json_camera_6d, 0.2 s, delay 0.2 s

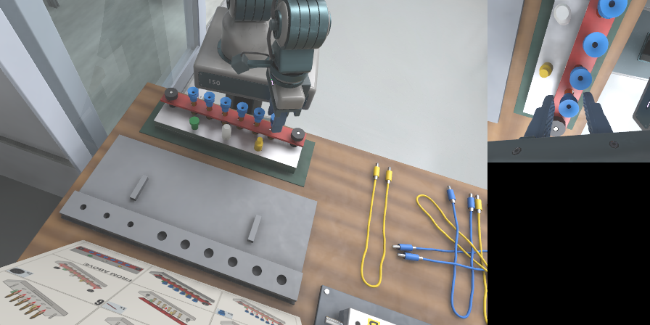R 67 -93 652, -9 51 85, -11 -86 50, 36. Camera 588, 9 -52 -85
{"arm": {"position": [0.067, -0.093, 0.652], "rotation": [-0.990, 0.054, -0.133, -0.115, -0.856, 0.504], "gripper": 0.036}}

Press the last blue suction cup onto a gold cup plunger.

{"arm": {"position": [0.072, -0.124, 0.601], "rotation": [-0.990, 0.054, -0.133, -0.115, -0.855, 0.505], "gripper": 0.036}}
